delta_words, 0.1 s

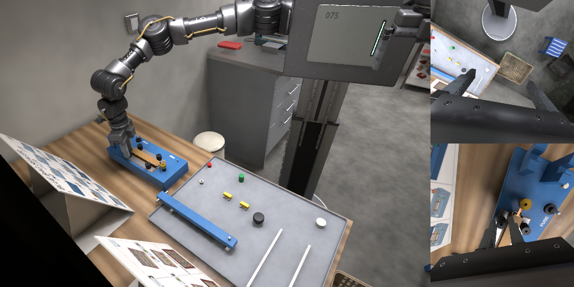R -356 626 723, 0 100 0, 7 0 100, 26. L 457 249 586, 0 100 0, 96 0 -30, 110. Camera 714, -2 64 77, 100 2 0

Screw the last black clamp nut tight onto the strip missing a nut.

R left 1 near 1 ccw 33 close 1 L right 0
